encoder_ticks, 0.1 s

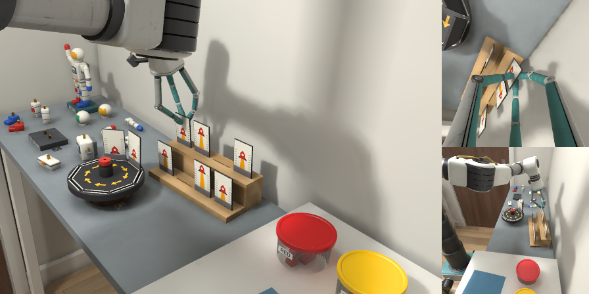R joints 77 2 -96 70 61 -75 74, 703 114 151, 32 -1 -95, 95 -1 32, 4, tips 0 -9 200, 6 5 200, -7 4 200. Torso joints 475. Base. Camera 28 -644 583, 65 61 -45, 69 -72 4
2927,2067,958,2843,2746,1200,2895,4,0,-9,200,6,5,200,-7,4,200,475,0,0,2048

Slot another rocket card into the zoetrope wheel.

2928,2067,959,2845,2747,1199,2895,0,0,-7,198,0,0,198,-1,0,199,475,0,0,2048
